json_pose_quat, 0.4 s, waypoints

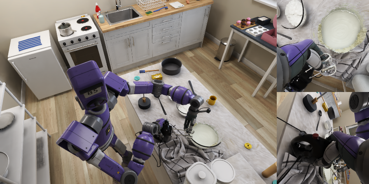R 370 172 144, 49 9 -87, -20 98 -1, 76, tips 24 1 124, 23 94 128, 4 91 125, -13 93 122. L 531 216 148, 0 -82 -58, 16 -57 81, 11, tips 18 -30 123, 21 -53 124, 4 -59 123, -12 -57 121. Base. Camera 494 -435 1209, -29 61 -73, 93 36 -7
{"right": {"position": [0.370, 0.172, 0.144], "rotation": [0.257, -0.098, 0.961, 0.021], "gripper": 0.076, "thumb": [0.024, 0.001, 0.124], "index": [0.023, 0.094, 0.128], "middle": [0.004, 0.091, 0.125], "ring": [-0.013, 0.093, 0.122]}, "left": {"position": [0.531, 0.216, 0.148], "rotation": [0.459, 0.885, 0.072, -0.038], "gripper": 0.011, "thumb": [0.018, -0.030, 0.123], "index": [0.021, -0.053, 0.124], "middle": [0.004, -0.059, 0.123], "ring": [-0.012, -0.057, 0.121]}, "base": [0.000, 0.000, 0.000]}

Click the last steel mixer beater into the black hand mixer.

{"right": {"position": [0.377, 0.172, 0.140], "rotation": [0.257, -0.091, 0.962, 0.023], "gripper": 0.062, "thumb": [0.020, 0.057, 0.111], "index": [0.021, 0.070, 0.129], "middle": [0.004, 0.078, 0.124], "ring": [-0.012, 0.088, 0.122]}, "left": {"position": [0.527, 0.214, 0.146], "rotation": [0.459, 0.884, 0.073, -0.042], "gripper": 0.000, "thumb": [0.012, -0.045, 0.119], "index": [0.020, -0.044, 0.121], "middle": [0.004, -0.060, 0.123], "ring": [-0.011, -0.052, 0.119]}}
